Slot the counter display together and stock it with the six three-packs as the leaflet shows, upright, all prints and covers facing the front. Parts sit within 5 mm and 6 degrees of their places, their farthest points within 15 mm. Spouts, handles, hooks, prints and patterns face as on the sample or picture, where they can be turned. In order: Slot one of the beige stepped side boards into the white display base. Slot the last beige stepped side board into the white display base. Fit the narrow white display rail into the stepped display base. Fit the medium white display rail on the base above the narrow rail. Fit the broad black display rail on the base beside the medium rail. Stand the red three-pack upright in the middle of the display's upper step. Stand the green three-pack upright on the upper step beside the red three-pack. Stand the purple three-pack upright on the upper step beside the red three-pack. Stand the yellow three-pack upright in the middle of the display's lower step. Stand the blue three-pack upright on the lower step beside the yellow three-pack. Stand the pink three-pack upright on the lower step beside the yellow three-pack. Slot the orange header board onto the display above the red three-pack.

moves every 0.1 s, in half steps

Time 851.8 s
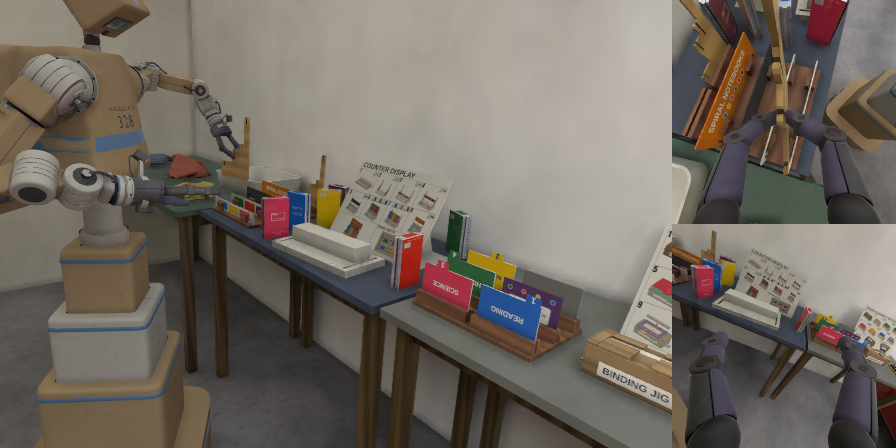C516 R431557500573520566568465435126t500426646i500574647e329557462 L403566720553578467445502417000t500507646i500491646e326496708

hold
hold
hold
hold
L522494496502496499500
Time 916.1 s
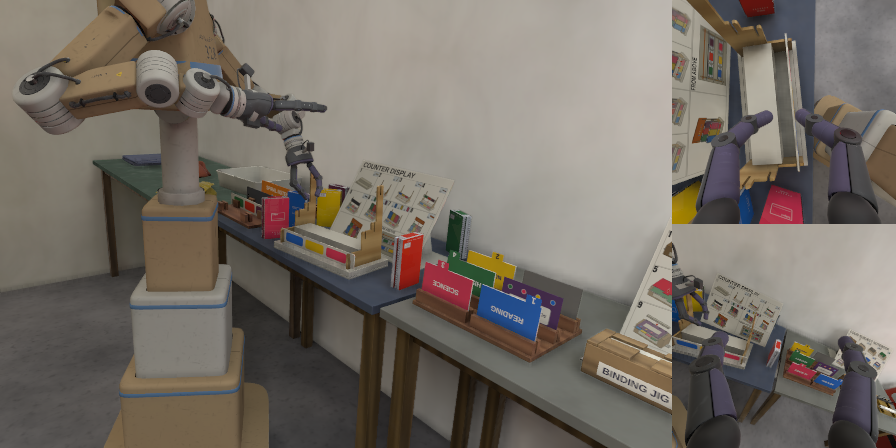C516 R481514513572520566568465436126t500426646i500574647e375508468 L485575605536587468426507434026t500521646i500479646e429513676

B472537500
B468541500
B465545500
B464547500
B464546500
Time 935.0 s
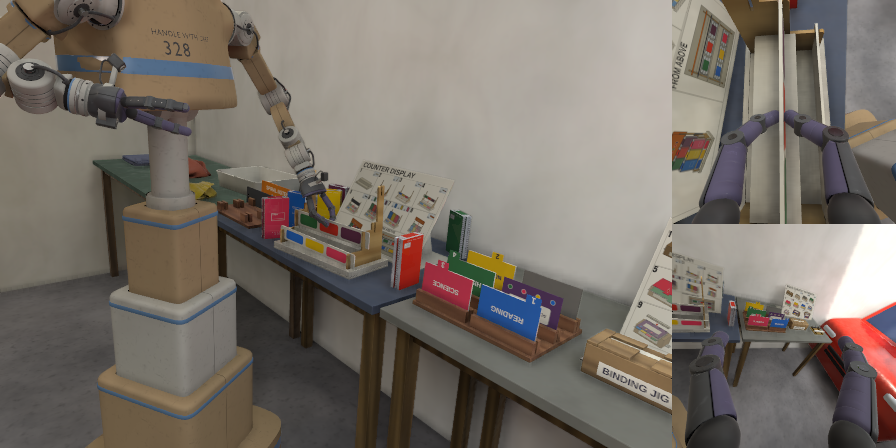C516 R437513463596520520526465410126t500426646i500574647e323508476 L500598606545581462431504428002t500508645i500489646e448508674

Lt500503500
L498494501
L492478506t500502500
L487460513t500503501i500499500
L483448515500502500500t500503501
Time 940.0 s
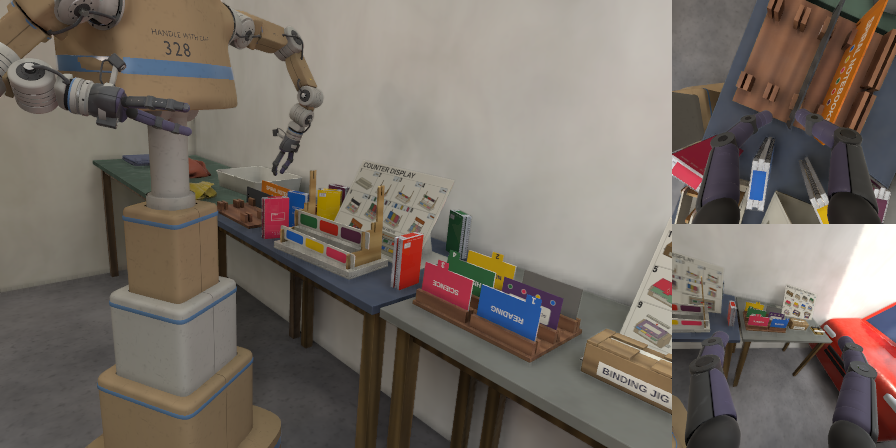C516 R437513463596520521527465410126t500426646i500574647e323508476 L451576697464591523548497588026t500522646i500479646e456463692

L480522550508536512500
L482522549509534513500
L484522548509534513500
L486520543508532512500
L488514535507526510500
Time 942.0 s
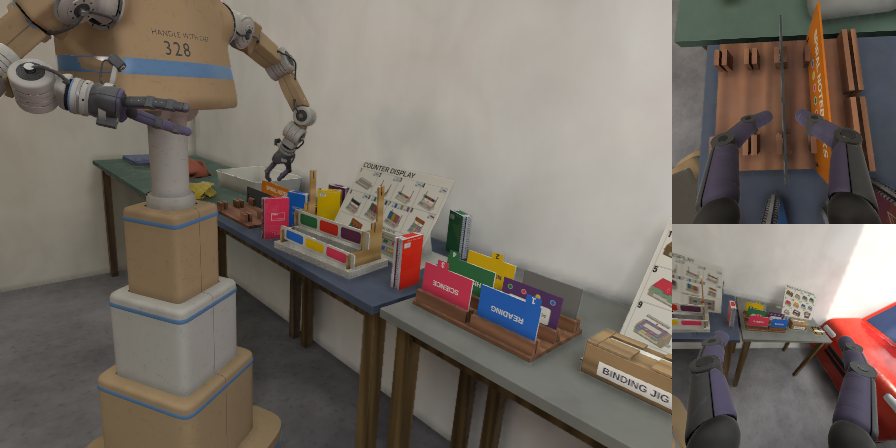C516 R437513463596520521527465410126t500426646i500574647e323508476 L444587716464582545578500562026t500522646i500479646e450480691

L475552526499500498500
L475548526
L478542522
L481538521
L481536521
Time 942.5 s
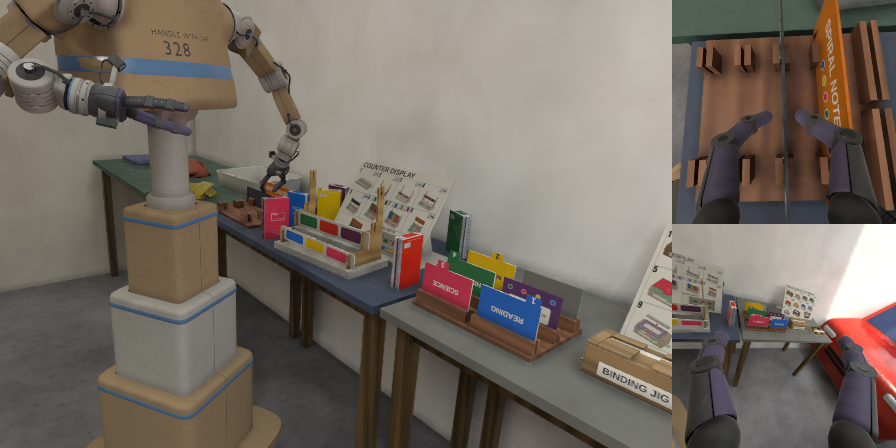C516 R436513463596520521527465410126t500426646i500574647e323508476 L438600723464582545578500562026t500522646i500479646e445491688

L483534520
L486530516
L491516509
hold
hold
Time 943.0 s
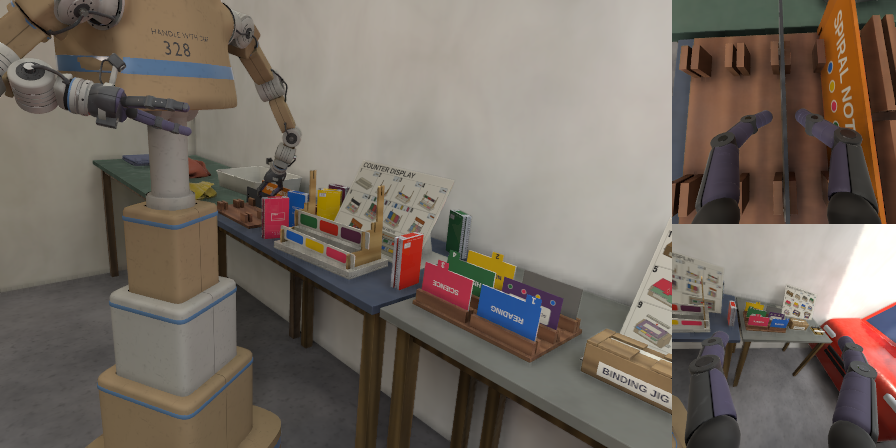C516 R436513463596520520526465410126t500426646i500574647e323508476 L435607727464582545578500562026t500522646i500479646e443498684

Lt500494500i500504500
hold
Li500504500
Lt500494500i500504500
Lt500495500i500504500
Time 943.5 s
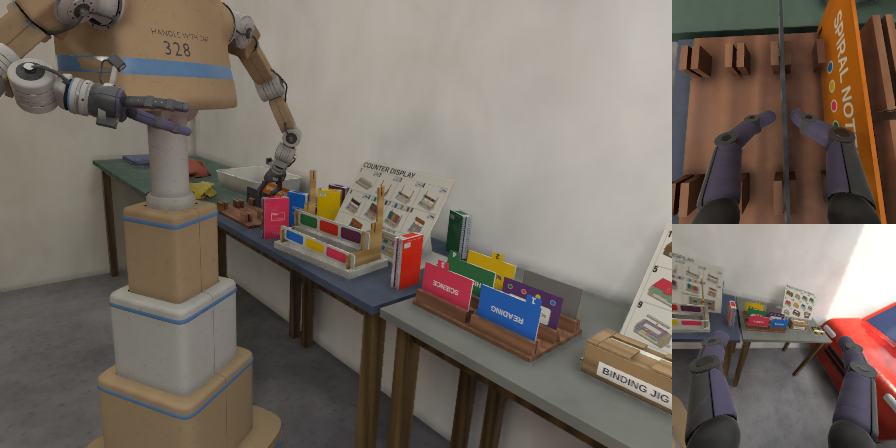C516 R436513463596520520526465410126t500426646i500574647e323508476 L435607727465582545578500562014t500514646i500483646e443498684

Lt500495500i500504500
Lt500494500i500504500
Lt500495500i500504500
Lt500495500i500504500
Li500505500
Li500501499
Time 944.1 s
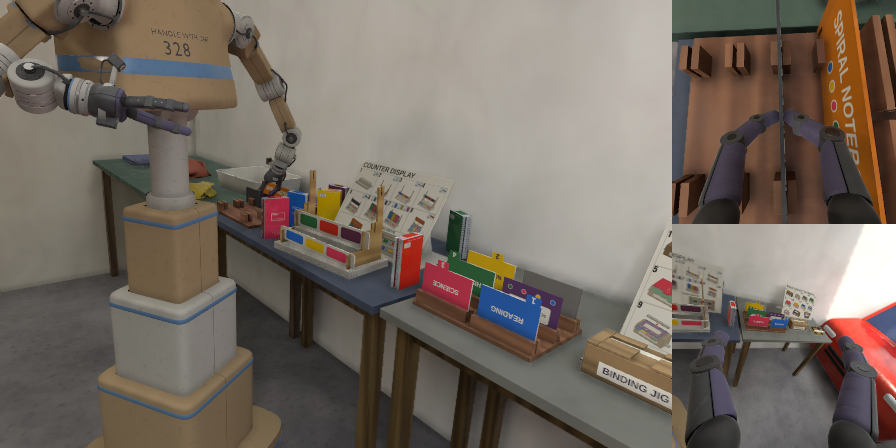C516 R436513463596520520526465410126t500426646i500574647e323508476 L435607727465582545578500562002t500507647i500489647e443498684

Lt500487493i500519491
Lt500475484i500534478
Lt500468477i500544466
L499498498t500470478i500543467
hold
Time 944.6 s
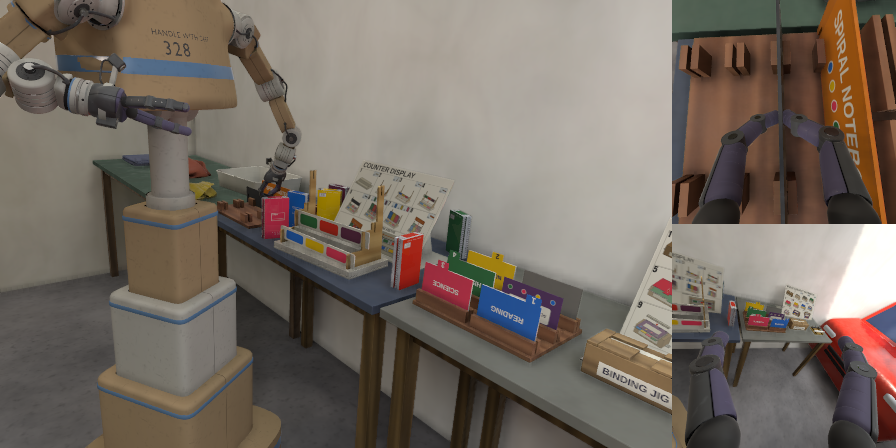C516 R436513463596520520526465410126t500426646i500574647e323508476 L435607727465582545578500562000t500504645i500490645e443498684

Lt500471479
hold
hold
L500478500
L500458500
L499448498
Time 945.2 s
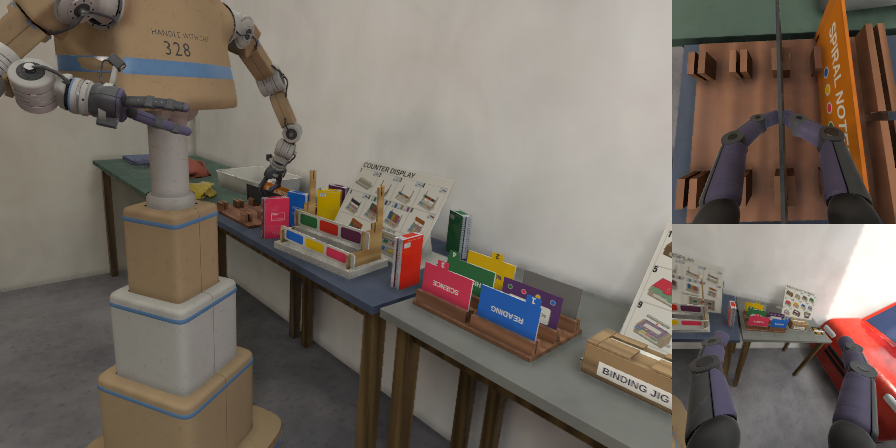C516 R437513463596520520526465410126t500426646i500574647e323508476 L435602727465582545578500562000t500504645i500490645e443494687

L499452498
L499468498
hold
hold
hold
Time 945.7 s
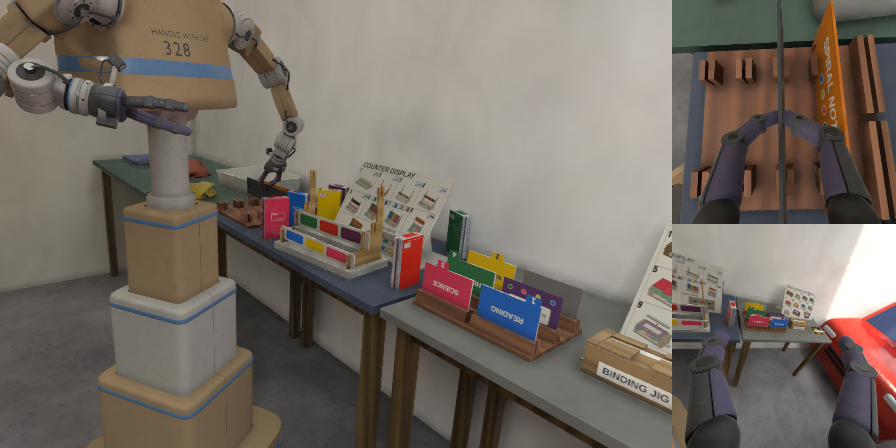C516 R437513463596520520526465410126t500426646i500574647e323508476 L435597727465582545578500562000t500504645i500490645e445487690

L509480504498498501500
L519458511498496501500
L531438518498494501500
L538424521499494503500
L544414521498494501500
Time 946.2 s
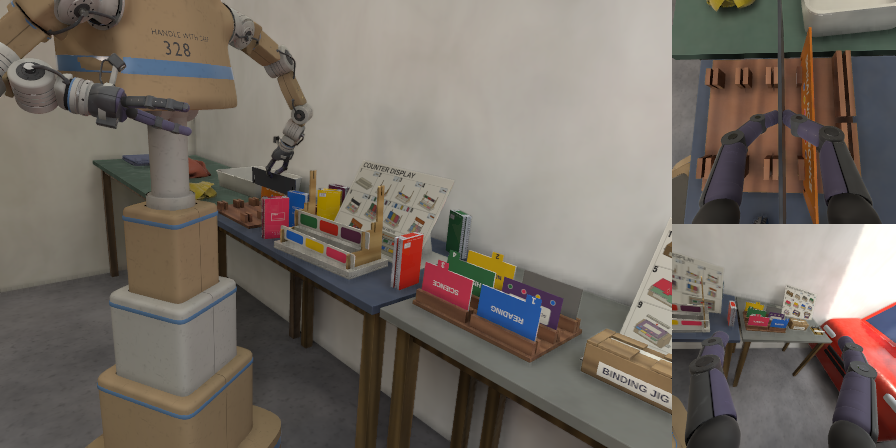C516 R437513463596520520526465410126t500426646i500574647e323508476 L442584731462582542576501565000t500504645i500490645e449477692

L542412517498492501500
L542406517500492500500
L543406514500492500500
L540406513500494500500
L537406511500494500500
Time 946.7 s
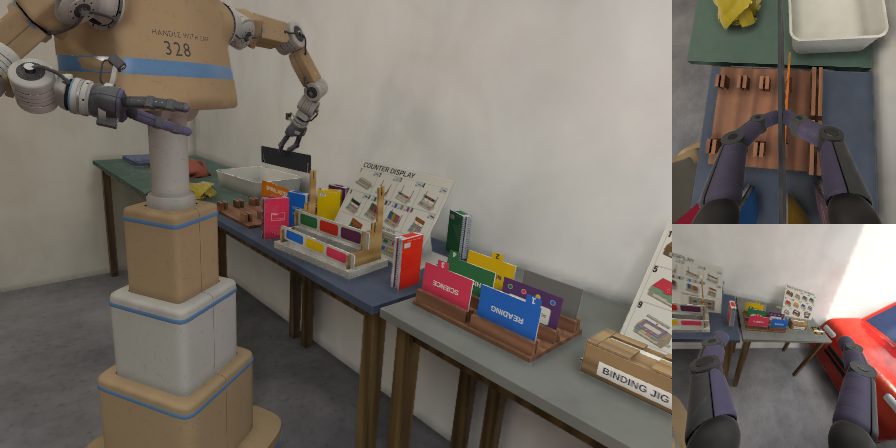C516 R437513463596520520526465410126t500426646i500574647e323508476 L454560735460583540572501570000t500504645i500490645e458457691

L534408510500494500500
L530418507500494500500
L523430506500494500500
L517448503
L507472501502498499500
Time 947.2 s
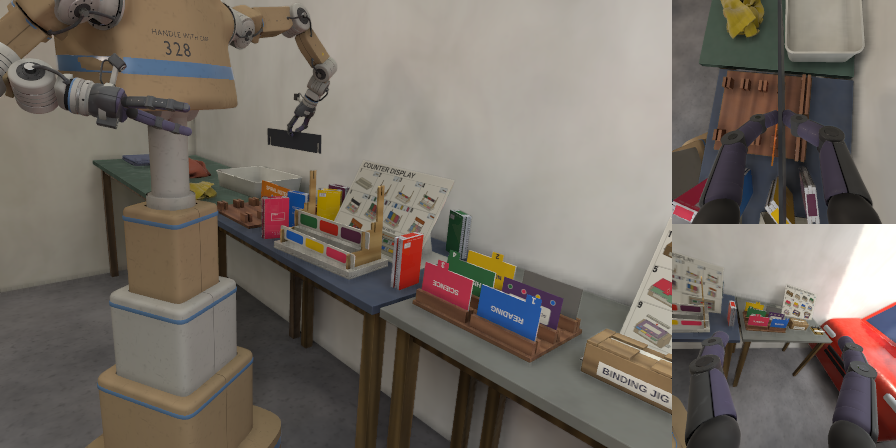C516 R437513463596520520526465410126t500426646i500574647e323508476 L461543737459583538569501573000t500504645i500490645e462444687

L501488497
hold
L497496499
hold
B504495498
B511487496
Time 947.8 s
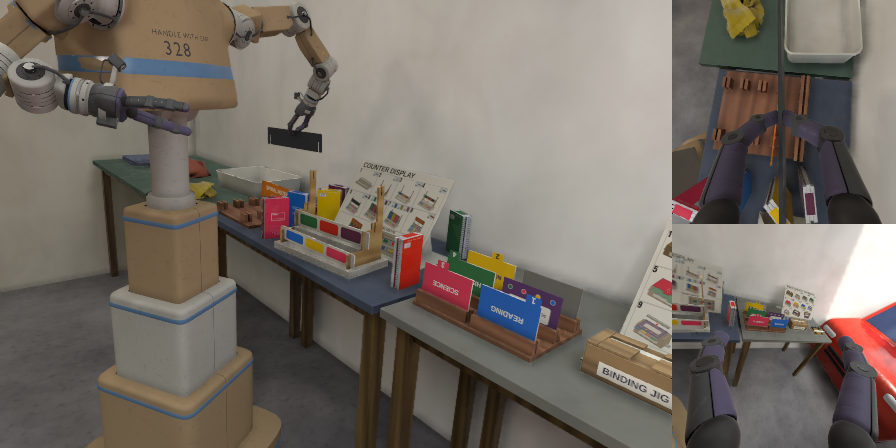C516 R436513463596520520526465410126t500426646i500574647e323508476 L461543736459583538569500573000t500504645i500490645e463443686

Lt500472480i500543466 B518477493
B524468490
B531459487
B535454486
B538451484
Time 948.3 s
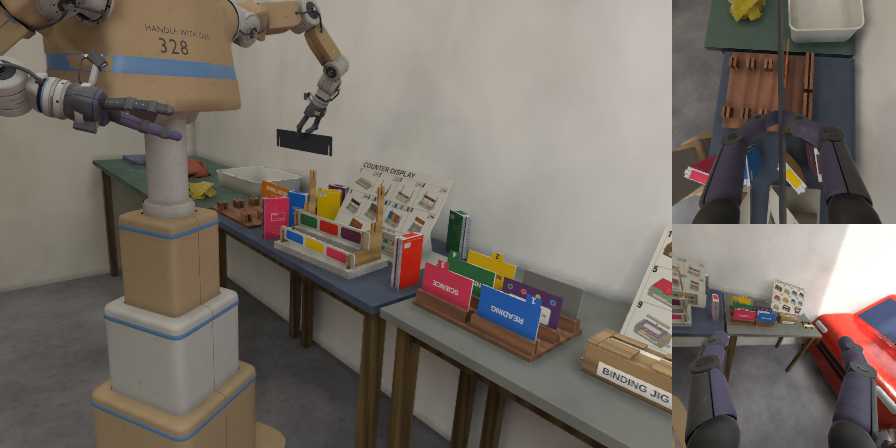C516 R438514438597520517523465409126t500426646i500574647e325508456 L474542711461583540571500570000t500504645i500490645e473442661

B540448483
B541447483
B540447484
B536452485
B532458487
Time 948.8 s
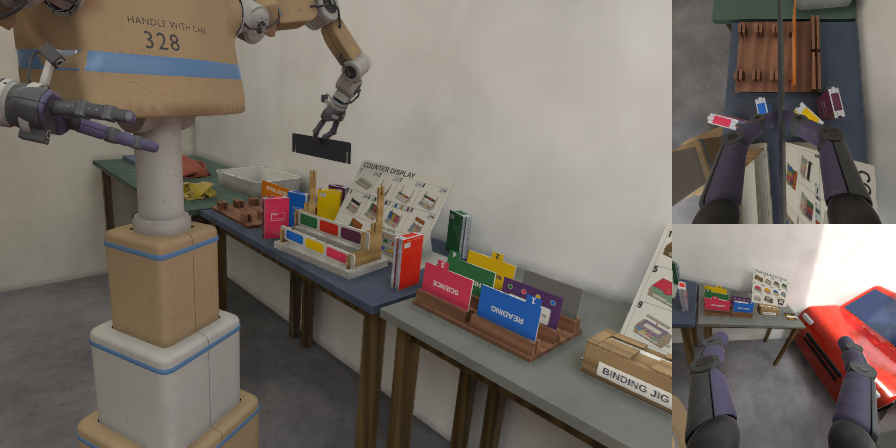C516 R440514403597520511517465408126t500426646i500574647e328508428 L492542673463582543575500566000t500504645i500490645e488443623

B528465489
B521474491
B513483494
B506492497
B505497499
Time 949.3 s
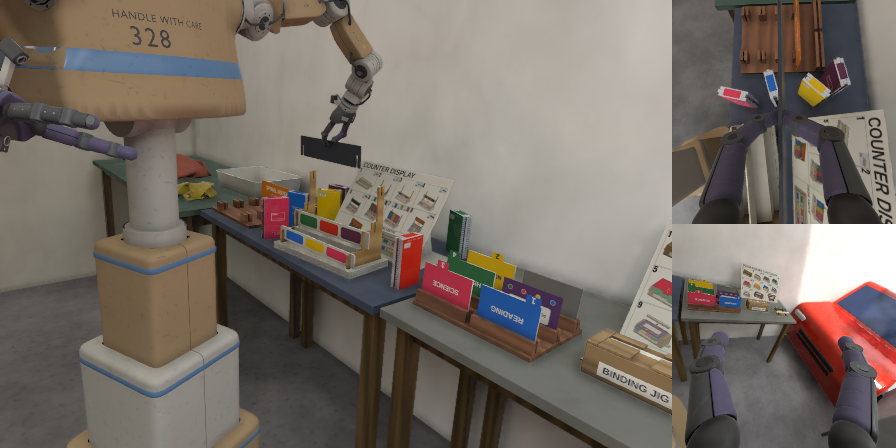C516 R439514386598520508515465408126t500426646i500574647e328508415 L499542655464582544577500564000t500504645i500490645e494443605

B510497497
B519494494
B527491492
B534489490
B540486488
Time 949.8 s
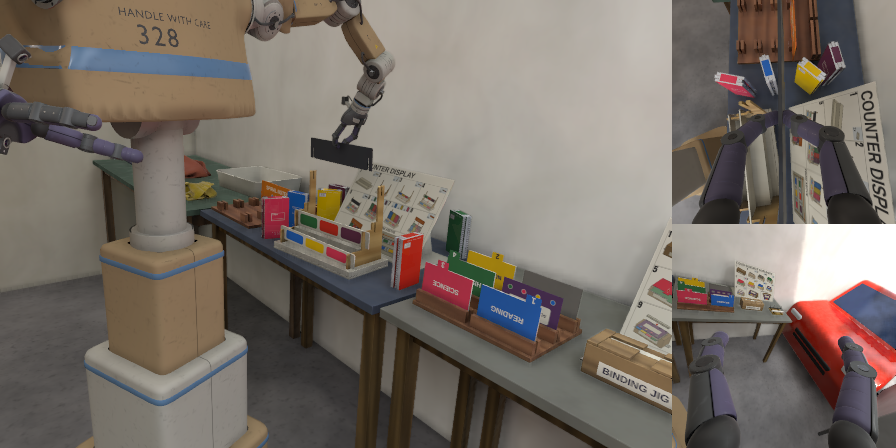C516 R445513378598520506513465407126t500426646i500574647e335508408 L510542645465583544579500562000t500504645i500490645e504442595

B545484487
B547484486
B550483485
B550482484
B550483485
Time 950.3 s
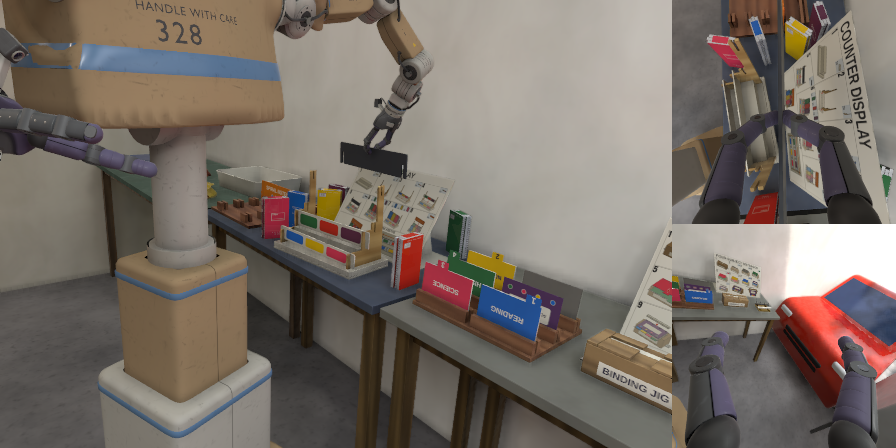C516 R456513356598520501508465407126t500426646i500574647e347508392 L535543619467583546582500558000t500504645i500490645e527443570

B547484486
B542486487
B536487489
B529490491
B522493493
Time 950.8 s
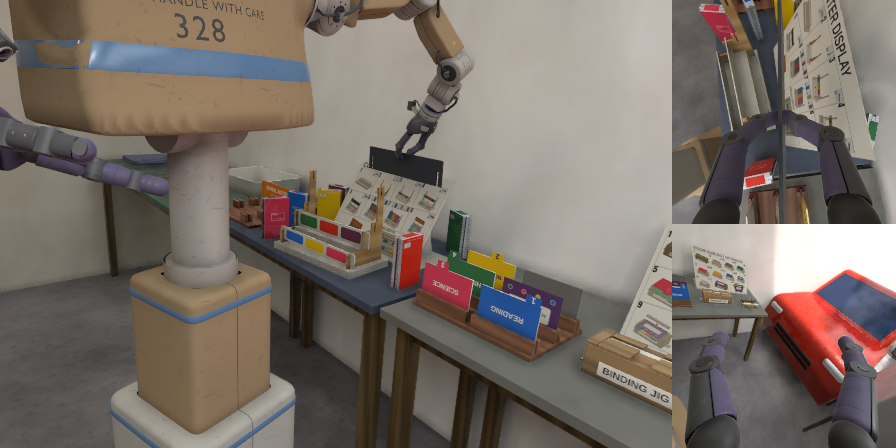C516 R465514337598520496504465406126t500426646i500574647e357508379 L556542597469582548584500554000t500504645i500490645e545443548

B513496496
hold
hold
B500500500
R499504498 L497502499
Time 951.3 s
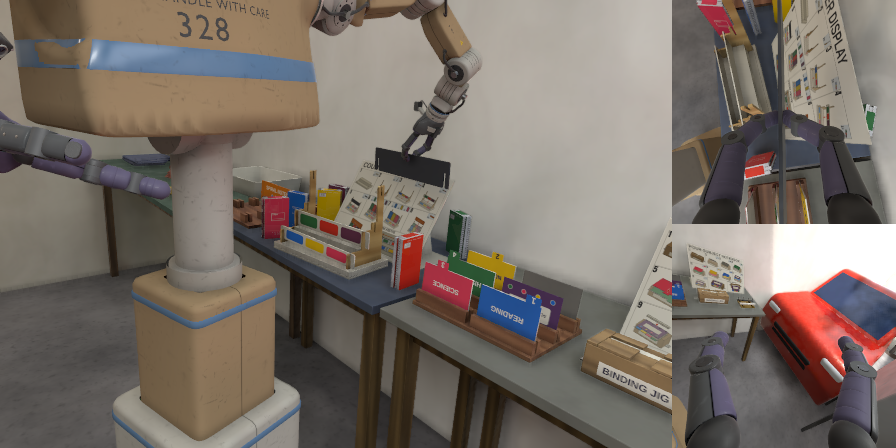C516 R466513335598520496503465407126t500426646i500574647e359508377 L558543594470583548585500553000t500504645i500490645e548443544

R502518495e497514495 L500514496e499522503
R500536496e493526495 L500532496e496540504
R497548499e492538497 L498546496e496554506
R496548500e496540500 L496546500e498554505
R496546500e497540499 L498544501e497548504
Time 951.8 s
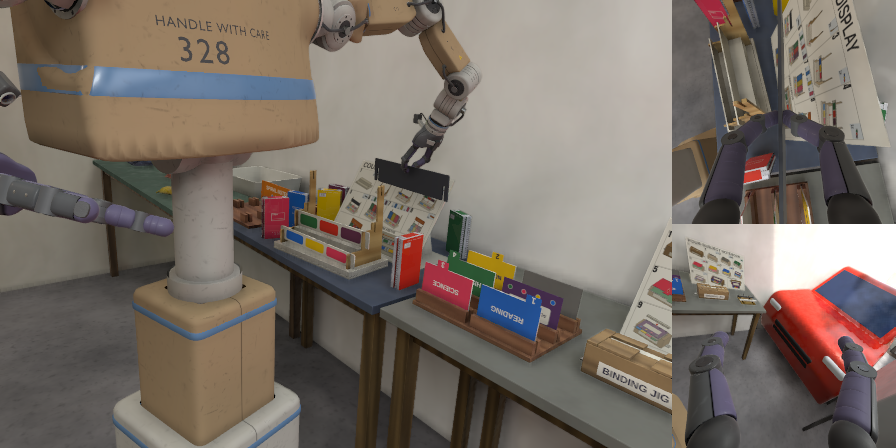C516 R466523335598520496503465406126t500426646i500574647e358515376 L559552593470583548585500553000t500504645i500490645e547453545

R497542499e496538497 L497540499e499546503
R496536497e496536496 L498532496e498540501
R496522497e495526494 L496518497e498526501
Re496510496 L497504499
hold
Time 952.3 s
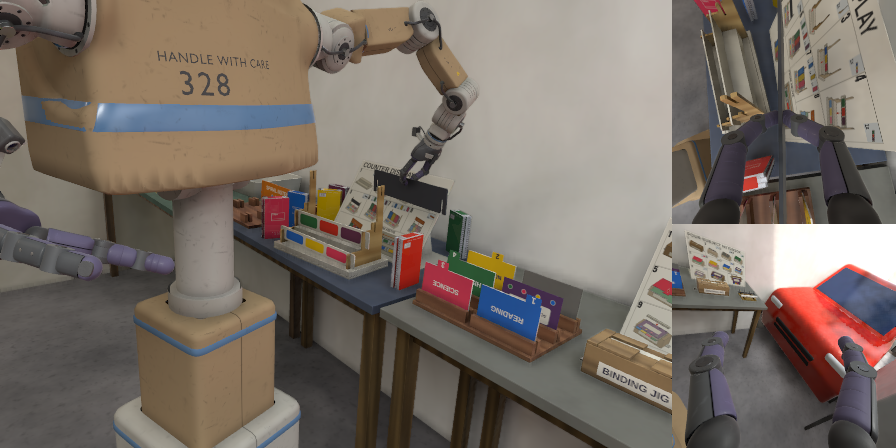C516 R466531334598520496503465406126t500426646i500574647e357523375 L559560593470583548585500553000t500504645i500490645e546461546

hold
hold
hold
L486480507501498502500
R497498499 L470460517501494502500
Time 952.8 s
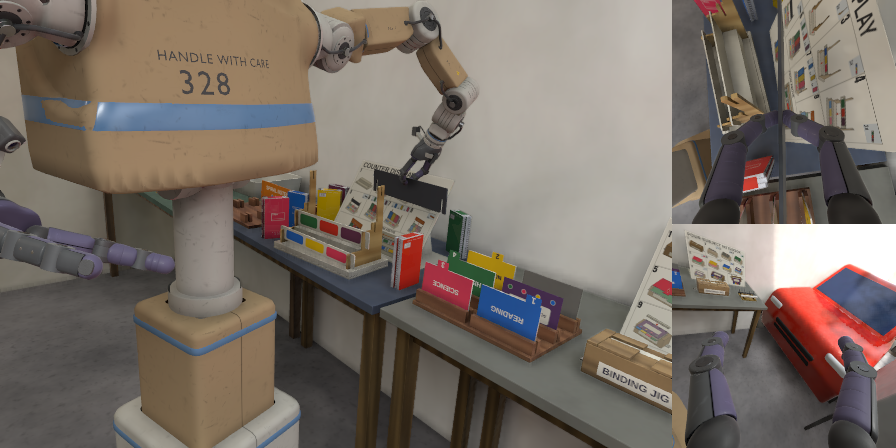C516 R466531335598520496503465406126t500426646i500574647e357522375 L558559594469582548584501554000t500504645i500490645e546460546

R497498499 L456440529500490504500
L445430534500488504500
L432430538500488504500
L421436539497488504500
L411454533496488506500
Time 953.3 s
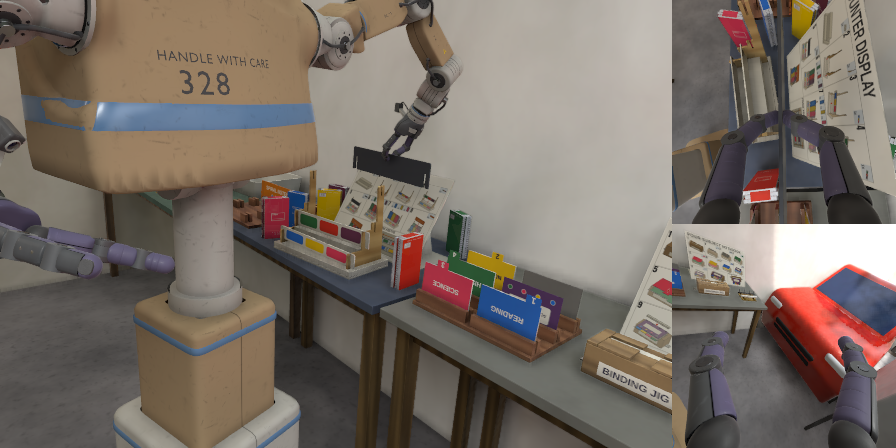C516 R466531334598520496503465406126t500426646i500574647e357522375 L543543603462582544579504562000t500504645i500490645e540446545

L401470525495486507500
L397490513496488509500
L394504508496488509500
L402526500496490506500
L411544497498490501500
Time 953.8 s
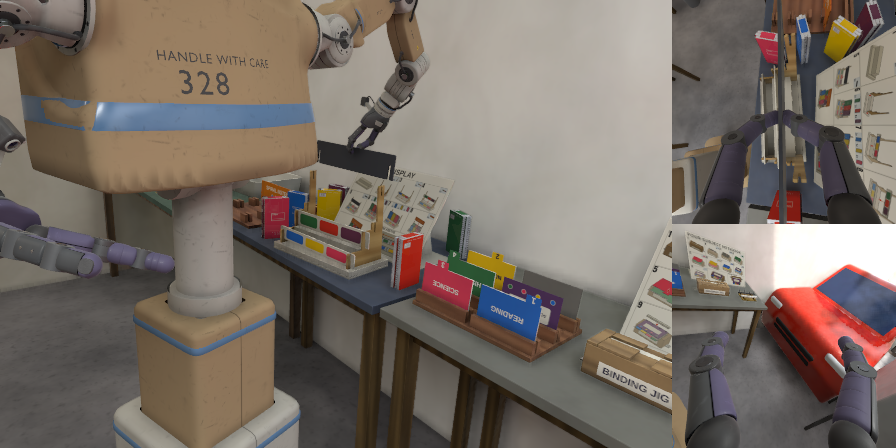C516 R466531335598520496503465406126t500426646i500574647e357522375 L516542607452580536571511570000t500504645i500490645e532443549

L439568504501492497500
L466588513504496496500
L493594517507500492500
L505590515509500491500t500472481i500544465
L509572509507500492500
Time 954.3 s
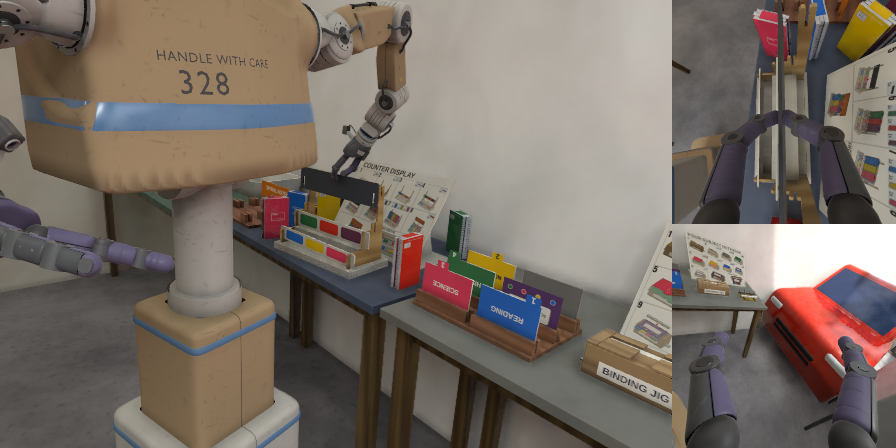C516 R466531335598520496503465406126t500426646i500574647e357522375 L508565610455581537569505573000t500504645i500490645e533459555

L506550504
L503526501503502496500
hold
hold
hold
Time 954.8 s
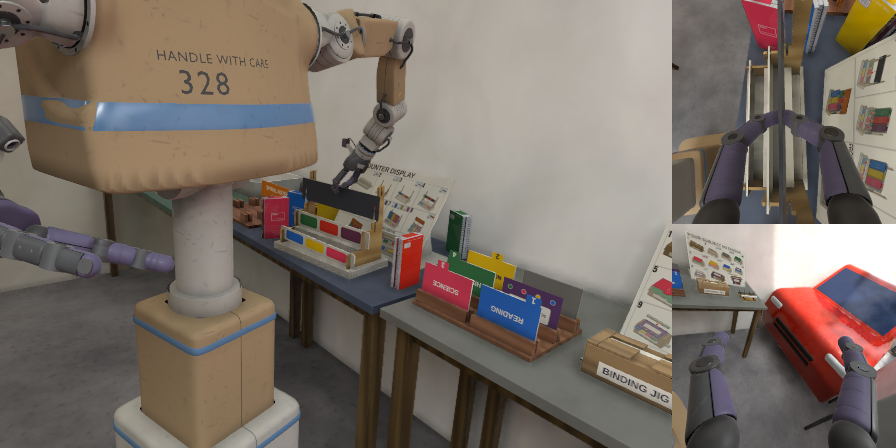C516 R466531335598520496503465406126t500426646i500574647e357522375 L509572611457582538569502572000t500504645i500490645e535466556

hold
L502498499
L503500501
L504502504
L504504507498500501500
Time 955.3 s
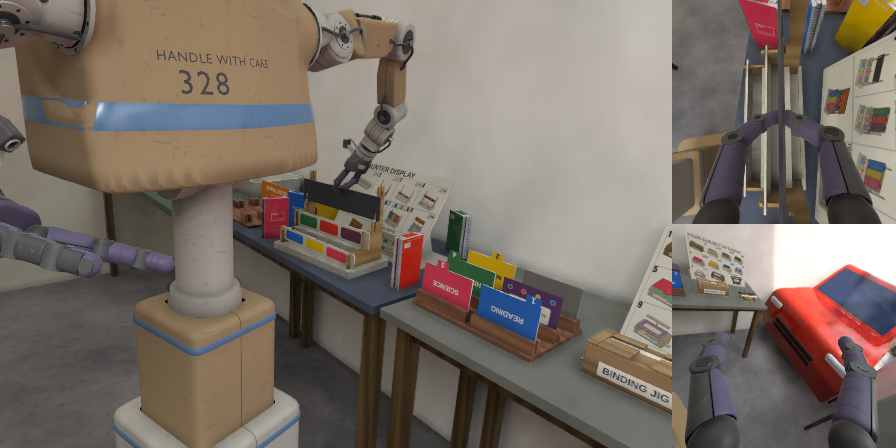C516 R466531335598520496503465406126t500426646i500574647e357522375 L510573612457582538569502572000t500504645i500490645e535467556

L502504504
L500506500
L499506498
L499508498
L499508498
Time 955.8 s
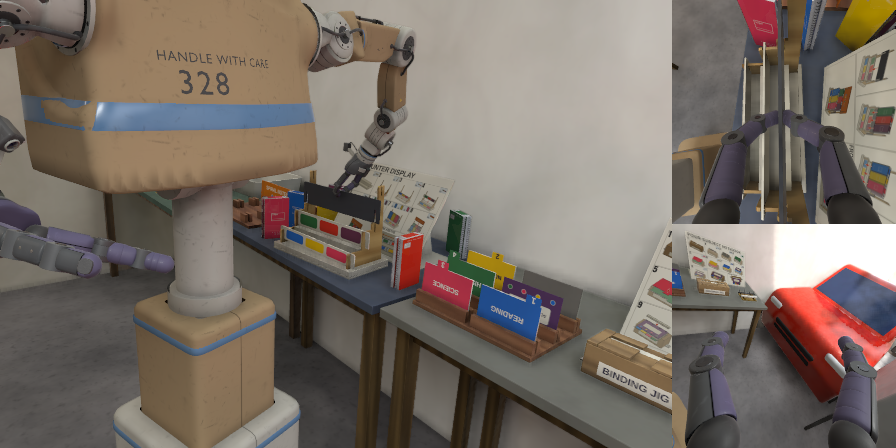C516 R466531335598520496503465406126t500426646i500574647e357522375 L510576612457582538569503572000t500504645i500490645e536470556

L499508498
L499508498
L501512497
L502514495
L502514495
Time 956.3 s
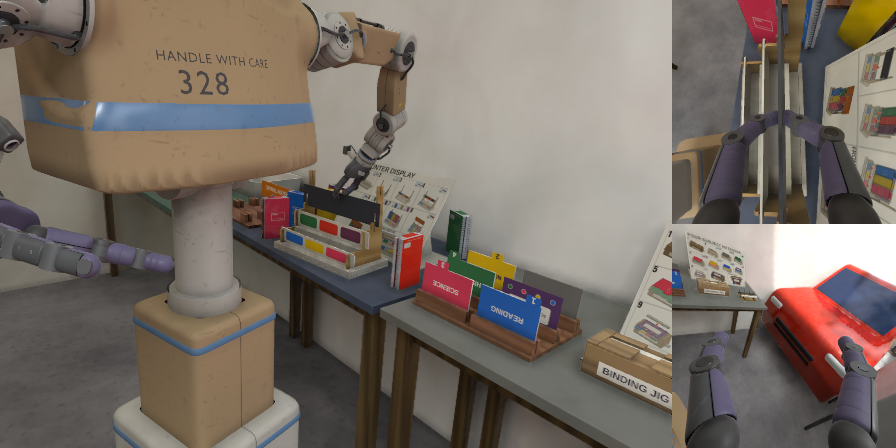C516 R466531335598520496503465406126t500426646i500574647e357522375 L509578613457582538569503572000t500504645i500490645e536473556

L501514497
L501518497
L501522497
L501524497
L501526497t500471479i500543468
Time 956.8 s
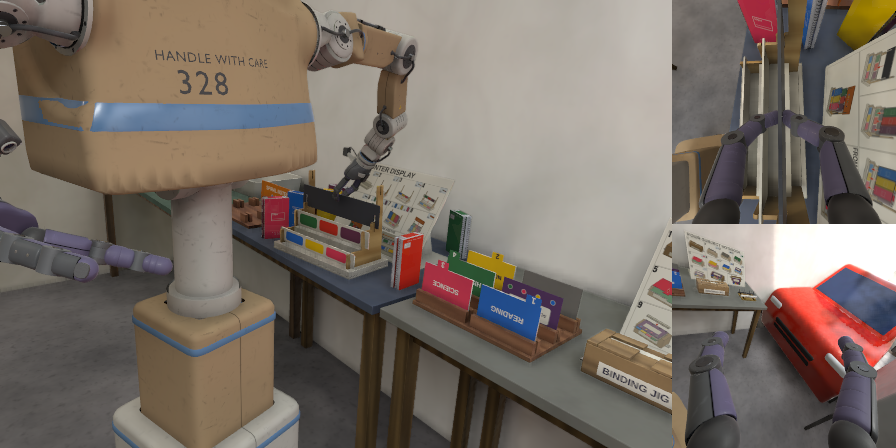C516 R466531334598520496503465406126t500426646i500574647e357522375 L509579613456581539569503572000t500503644i500490645e537475555

L503530496
L503530496
L501526497
L502528495
L503530496
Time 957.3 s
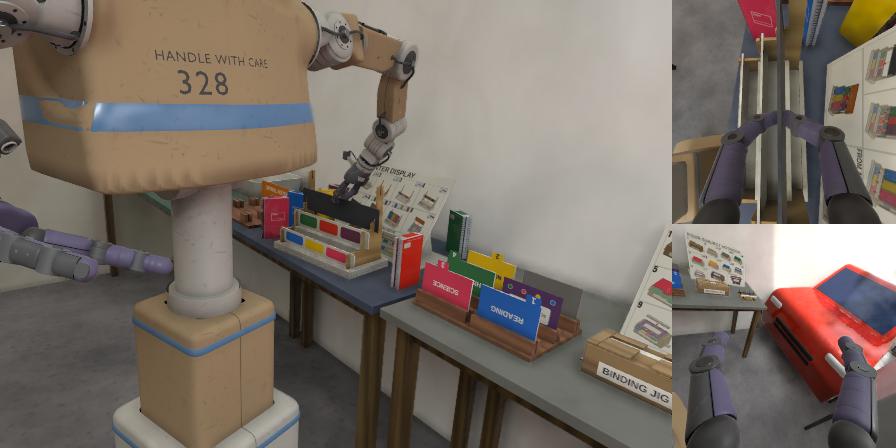C516 R466531334598520496503465406126t500426646i500574647e357522375 L509582612456581539569503572000t500503644i500490645e537478555

L503530496
L503530496
L504526496
L505522493
L505526493
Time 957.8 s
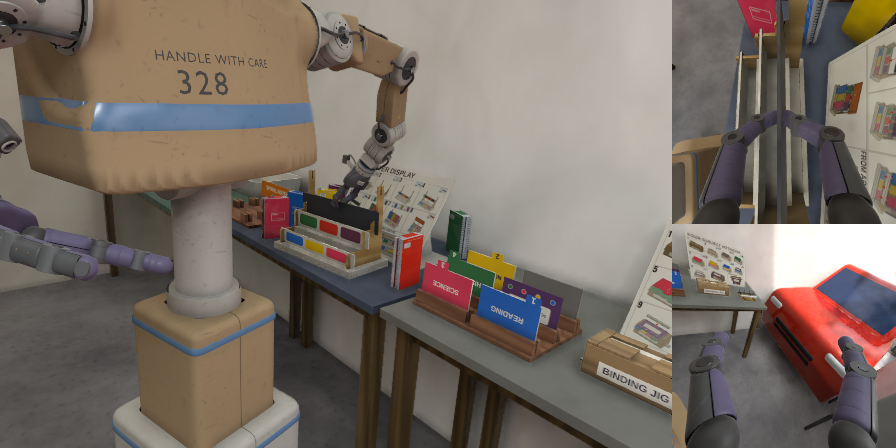C516 R466531334598520496503465406126t500426646i500574647e357522375 L509585613456581539569503572000t500503644i500490645e538481554

L505530493
L505532493
L499518498
L501510497
L500510496
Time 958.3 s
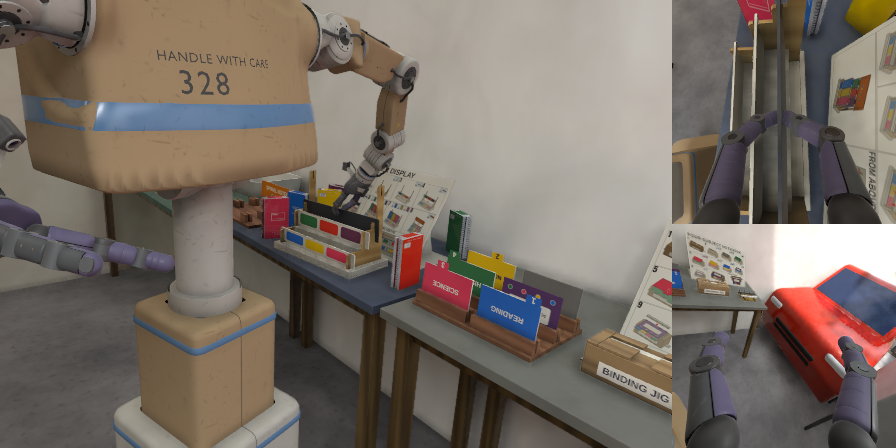C516 R466531335598520496503465406126t500426646i500574647e357522375 L510590613457582538569503572000t500503644i500490645e538485554

L502510495
L504514494
L503518492
L504518491
L500512496
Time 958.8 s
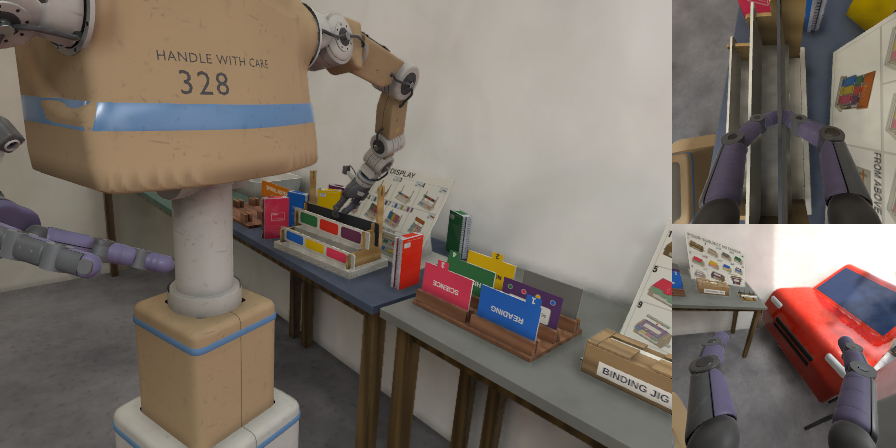C516 R466531335598520496503465406126t500426646i500574647e357522375 L510593612457582538569503572000t500503644i500490645e538489553

L503510492
L503512492
hold
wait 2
L500504496t500484491i500525487
L499498498500500500500t500501500i500501500
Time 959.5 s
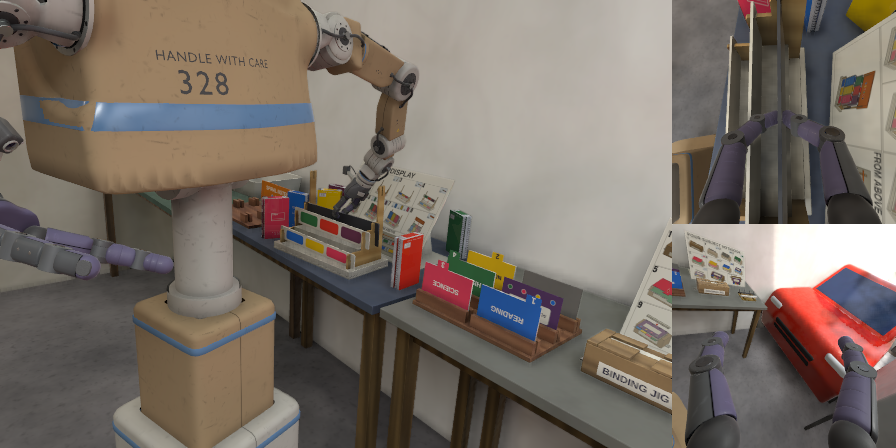C516 R466531334598520496503465406126t500426646i500574647e357522375 L510593612457582538569503572000t500504644i500490645e538489553

L499496498t500502500i500498500
Lt500504500i500496500
hold
hold
L505476493t500504500
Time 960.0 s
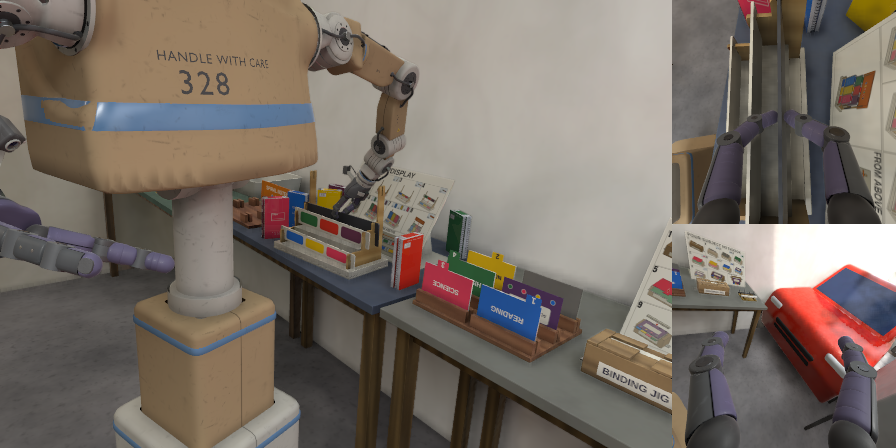C516 R466531335598520496503465406126t500426646i500574647e357522375 L510593612456581538569503572006t500508645i500486646e538488553

L512454487t500505501i500500501
L514442484t500505501
L512444483501498502500t500498501i500503501
L494454483501496506500t500497501i500504500
L469470482502496513500i500505500
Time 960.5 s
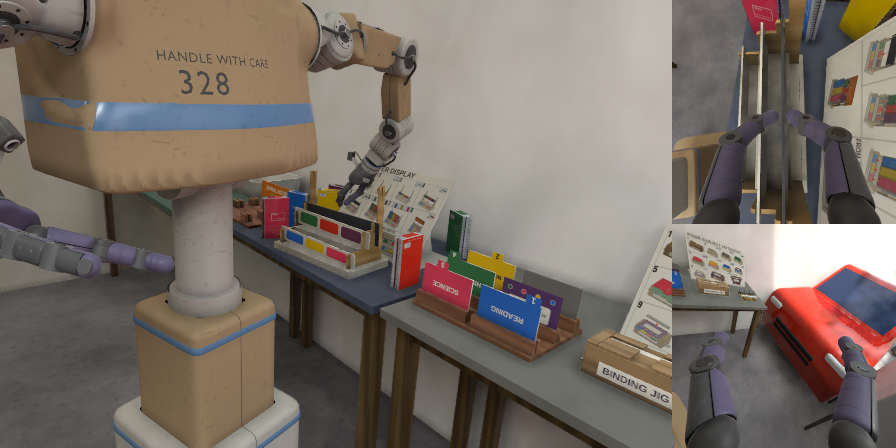C516 R466531335598520496503465406126t500426646i500574647e357522375 L512581609455580539568503573007t500510646i500487647e537475555

L436492479504494521500t500496500i500505500
L410516476507494528500t500495500i500505500
L401536476513498527500i500505500
L405550476520502521500t500497499i500505498
L417566481523506515500t500486493i500521489
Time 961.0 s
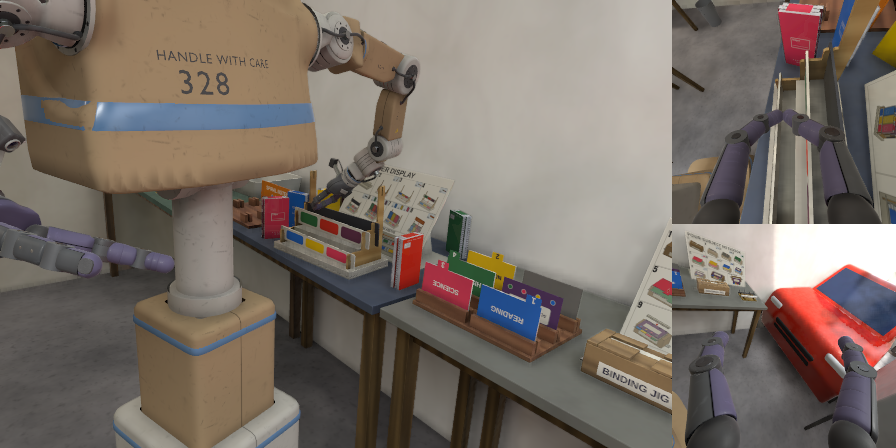C516 R466531335598520496503465406126t500426646i500574647e357522375 L490586603439566544565510575000t500506646i500492647e539488552

L436570492523508511500t500491495i500514493e496622460
L461562506521510505500t500496499i500505498
L487544515515510499500t500498499
L497522513510506497500
L502508504504504498500i500504498
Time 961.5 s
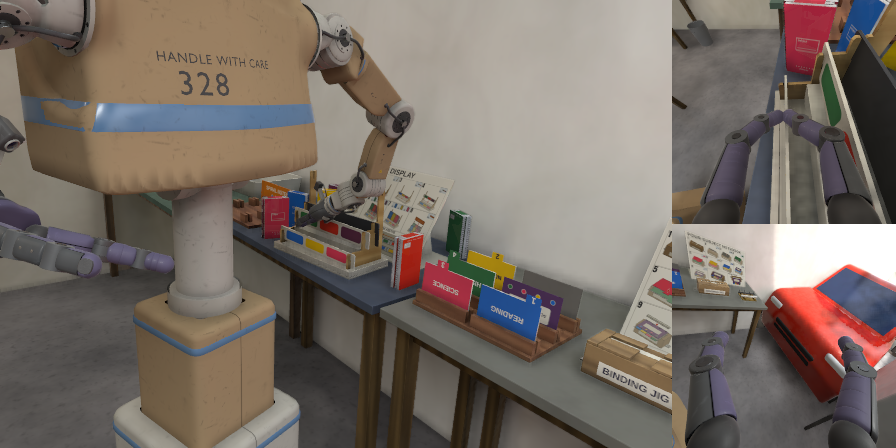C516 R466531335598520496503465406126t500426646i500574647e357522375 L481600605440555558570501572000t500506646i500493646e536511545

hold
hold
Lt500498498
L499498498
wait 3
L500502500
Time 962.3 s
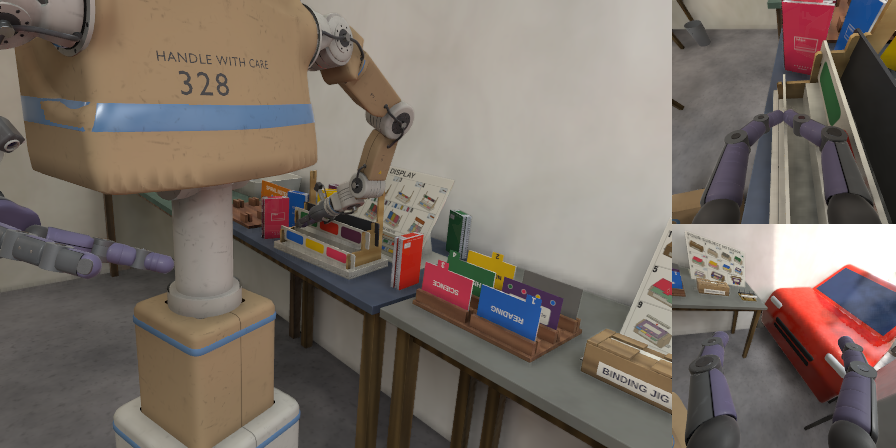C516 R466531335598520496503465406126t500426646i500574647e357523375 L481600605440555558570501571000t500507645i500493646e536511545

L500506500
L499508498
L499510498
L499510498
L499510498
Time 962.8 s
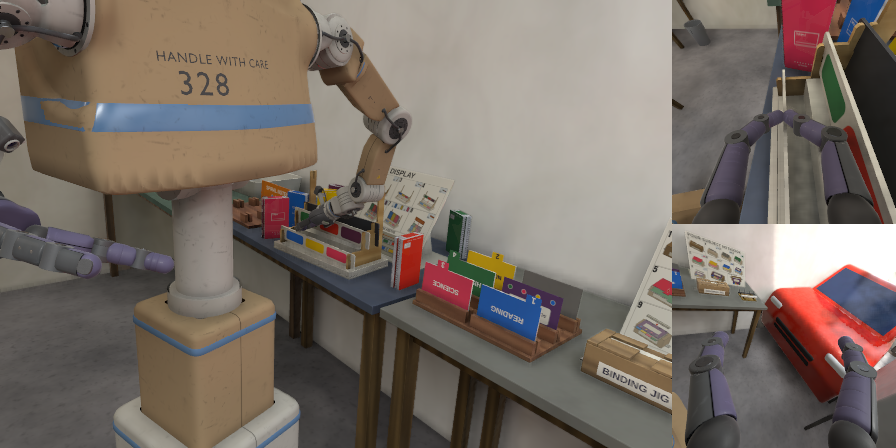C516 R466531335598520496503465406126t500426646i500574647e357523375 L481603605440555558570501571000t500507645i500493646e535514544

L502508499
L499506498
L499506498
L499508498
L499508498
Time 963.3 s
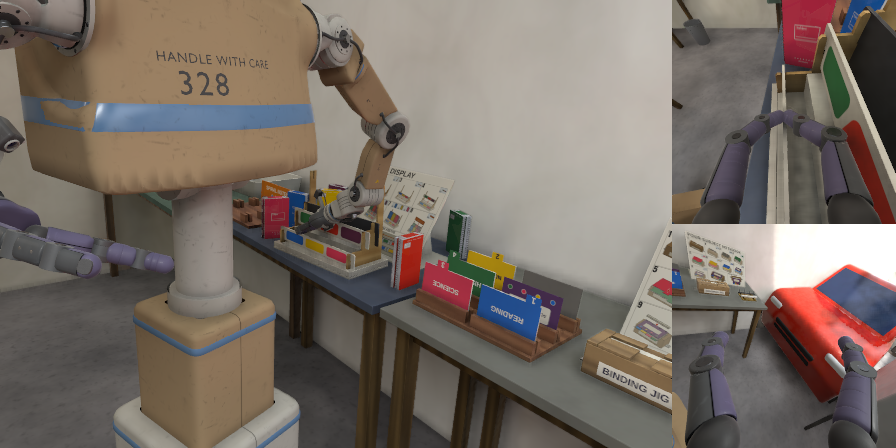C516 R466531335598520496503465406126t500426646i500574647e357523375 L481606605440555558570501571000t500506645i500494646e533517542

L501508497t500496498i500506497
L501508497t500496499
L503510496t500495499i500506498
L502512495
L502512495
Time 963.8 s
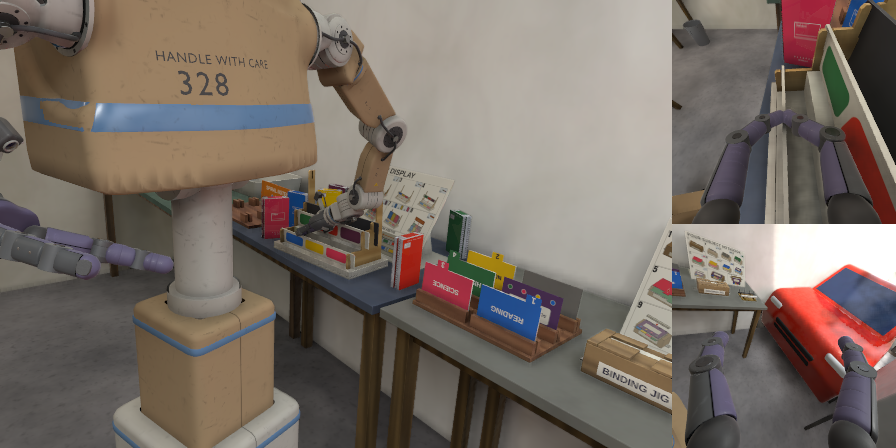C516 R466531334598520496503465406126t500426646i500574647e357522375 L481607605440554559571501571000t500505645i500495646e532519541

hold
Lt500495498i500507497
L502512495
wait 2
L501504497499500498500
L499500498500500500500
L499498498
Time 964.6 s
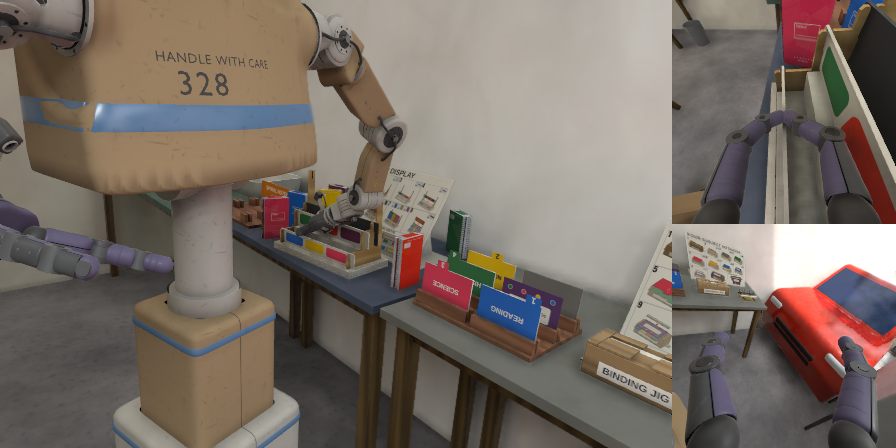C516 R466531334598520496503465406126t500426646i500574647e357523375 L481607605440554559571500571000t500505645i500495646e532519541

Lt500494498i500509497
Li500507497
Li500508497
L501498497i500509496
L507486492i500508497
L514470484t500494497
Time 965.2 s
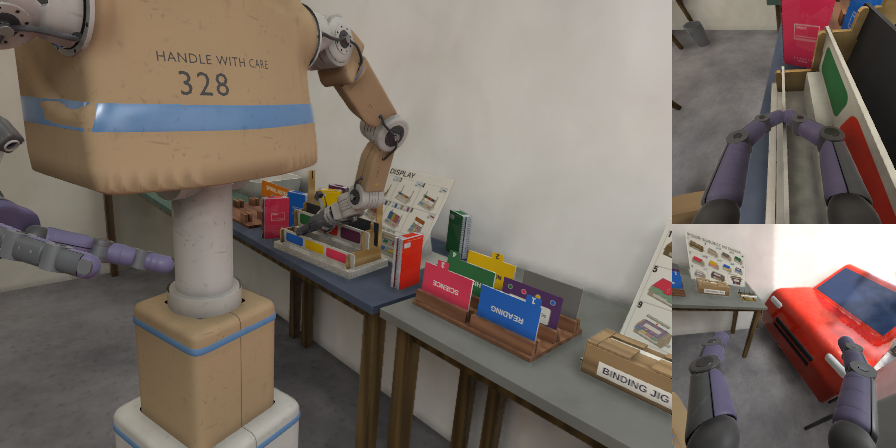C516 R466531335598520496503465406126t500426646i500574647e357523375 L482606604440554559571501571000t500506646i500494647e534518542

L521460479t500493497i500509496
L522454478t500492496i500511495
L520450481498498501500t500491496i500512494
L513446487496496500500i500514493
L505450493495496498500t500490495i500515493
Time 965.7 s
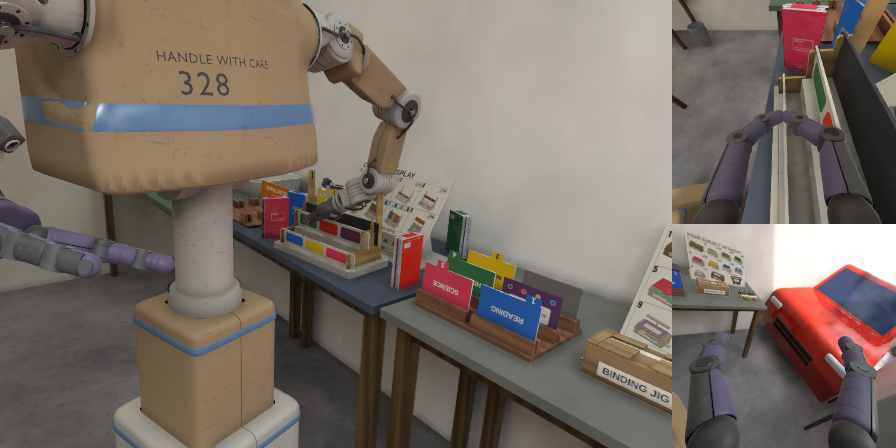C516 R466531335598520496503465406126t500426646i500574647e357523375 L487594600440555558570502571000t500505646i500494646e540503546

L501456497495496498500t500489495i500516492
L500474500496496500500t500495498i500507497
L500488500t500497498i500504498
Lt500498498
Li500504498
